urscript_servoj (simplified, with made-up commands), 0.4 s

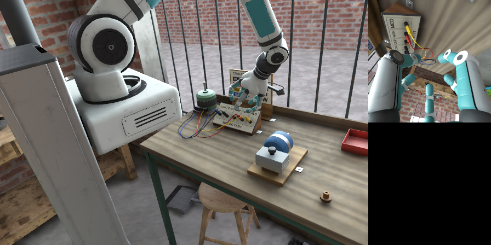R joints 1 53 98 -134 -47 -21, 570 121 210, -11 53 -84, -94 23 27, 65, tips 0 -41 147, 39 -13 147, 24 33 147, -24 33 147, -39 -13 147. Torso joints 927. Base. Camera -92 -560 663, 43 77 -48, 82 -56 -15
servoj([0.0245, 0.9191, 1.7150, -2.3400, -0.8288, -0.3603])
rq_move(150)
set_thumb([0.000, -0.041, 0.147])
set_index([0.039, -0.013, 0.147])
set_middle([0.024, 0.033, 0.147])
set_ring([-0.024, 0.033, 0.147])
set_little([-0.039, -0.013, 0.147])
set_torso([0.927])
set_base([0.000, 0.000, 0.0000])

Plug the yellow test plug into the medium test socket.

halt
